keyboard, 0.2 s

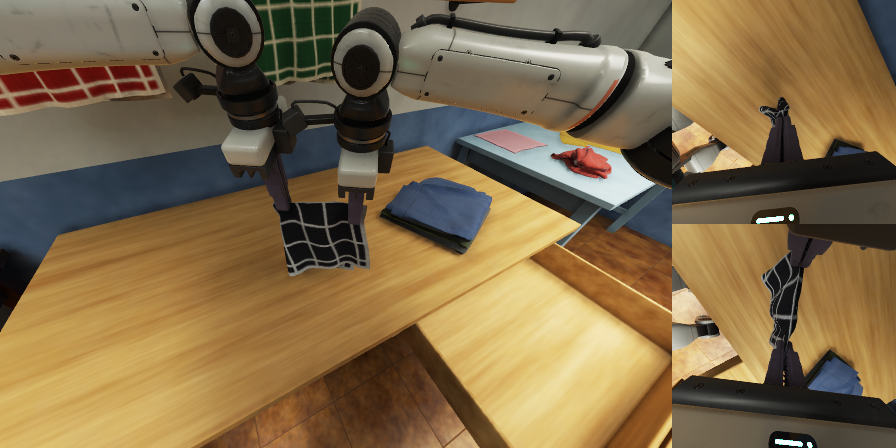R 37 277 330, 2 98 21, 12 -21 97, 3. L -100 255 345, 3 98 21, 12 -21 97, 2. Base. Head 0 42. Camera 1287, 0 67 74, 100 0 0

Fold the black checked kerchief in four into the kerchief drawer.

R> d1 x3 L> x1 B 0 0 -5.1
